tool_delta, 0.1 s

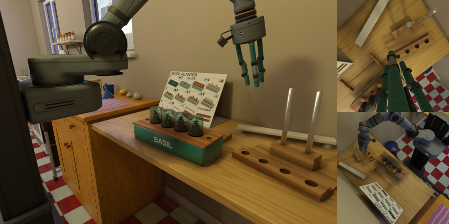R 298 93 678, 26 96 6, 71 -15 -68, 37. Base. Camera 370, -1 28 96, 100 2 0

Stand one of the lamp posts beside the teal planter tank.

R521549500496504508500 B500500500
